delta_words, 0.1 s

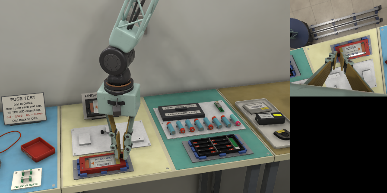R -82 721 949, 0 100 0, -98 0 18, 13. Base. Camera 768, 0 48 88, 100 1 0

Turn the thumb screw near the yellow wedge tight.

R right 0 cw 21 close 4
